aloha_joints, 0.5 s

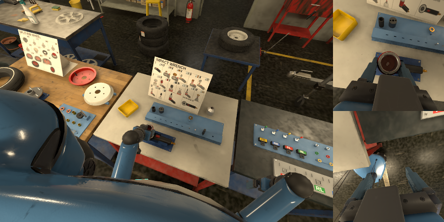R joints 36 -12 124 0 -112 -36, 292 -365 976, 0 0 -100, 0 -100 0, 94. L joints 11 -26 125 7 -62 -13, 398 259 963, 60 0 -80, -1 -100 0, 59. Torso joints 810. Base. Camera 90 35 1724, 52 18 -83, 34 -94 1
[0.189, -0.462, 2.175, 0.123, -1.078, -0.222, 0.63, 0.630, -0.216, 2.166, 0.003, -1.956, -0.629, 1.00, 0.810, 0.000, 0.000, 0.000]

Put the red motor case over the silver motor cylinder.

[0.192, -0.463, 2.139, 0.128, -1.041, -0.230, 0.52, 0.631, -0.216, 2.166, 0.003, -1.956, -0.630, 1.00, 0.810, 0.000, 0.000, 0.000]
